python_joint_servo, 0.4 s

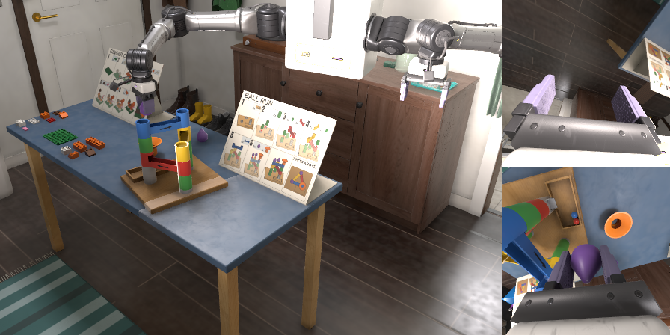R joints 83 77 -93 96 87 -81 46, 467 -513 254, 0 0 -100, -44 -90 0, 44. L joints 136 83 -122 127 103 -98 43, 354 405 420, 0 0 -100, 0 -100 0, 94. Torso joints 441. Base. Camera 1674 603 915, -76 -43 -50, -49 87 -1
right.servo_j([1.444, 1.340, -1.621, 1.680, 1.522, -1.405, 0.800])
right.gripper.move(0.044)
left.servo_j([2.378, 1.454, -2.124, 2.221, 1.791, -1.718, 0.759])
left.gripper.move(0.094)
torso.move(0.441)
base.move(0.000, 0.000, 0.000)

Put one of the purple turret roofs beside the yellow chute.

right.servo_j([1.533, 1.133, -1.617, 1.718, 1.547, -1.497, 1.041])
right.gripper.move(0.034)
left.servo_j([2.381, 1.453, -2.121, 2.220, 1.796, -1.722, 0.759])
torso.move(0.439)
